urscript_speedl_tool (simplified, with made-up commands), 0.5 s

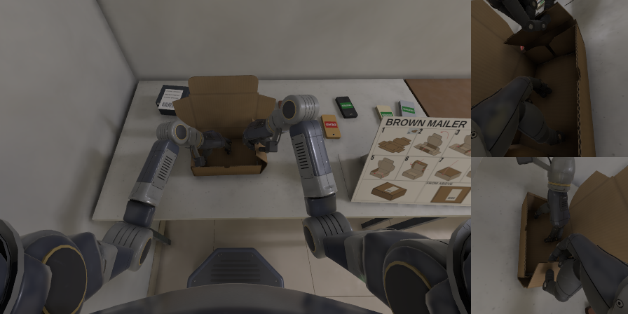R 70 576 369, 13 99 -6, -88 14 46, 1, tips 13 32 106, 19 49 108, 6 47 64, -10 43 56, -22 42 51. L -70 666 402, 1 100 1, -85 1 -52, 80, tips 14 1 124, 24 -94 126, 6 -93 125, -10 -41 64, -21 -39 58. Base. Head 0 59. Camera 682, 0 86 51, 100 0 0

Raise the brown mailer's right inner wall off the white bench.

right: speedl(in_tool([-0.070, -0.117, 0.030, -0.40, -0.01, 0.00]), a=5)
right: rq_move(255)
right: set_thumb([0.001, -0.004, 0.003])
right: set_index([0.000, 0.000, 0.000])
right: set_middle([0.000, -0.002, -0.002])
right: set_ring([0.000, 0.000, 0.000])
right: set_little([0.000, 0.000, 0.000])
left: speedl(in_tool([0.000, -0.002, 0.000, 0.00, 0.00, 0.00]), a=5)
left: rq_move(45)
left: set_thumb([0.000, 0.000, 0.000])
left: set_index([0.000, 0.000, 0.000])
left: set_middle([0.000, 0.000, 0.000])
left: set_ring([0.000, 0.000, 0.000])
left: set_little([0.000, 0.000, 0.000])
set_base([0.000, 0.000, 0.000])
set_head([0.00, 0.00])
